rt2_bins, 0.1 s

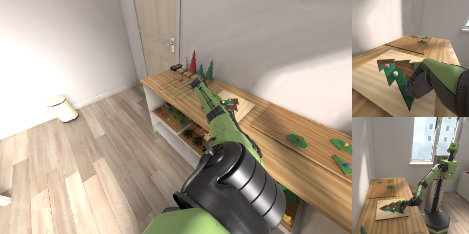R 319 -730 33, 0 -50 -87, -100 -3 1, 2, tips 16 35 124, 16 60 125, 6 45 63, -10 43 56. Base. Head -49 46. Camera 103 -61 562, 46 -52 -72, -75 -66 0

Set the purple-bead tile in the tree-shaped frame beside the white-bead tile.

0 128 128 128 128 128 128 255 128 128 128 128 128 128 128 128 128 128 128 128 128 128 128 128 128
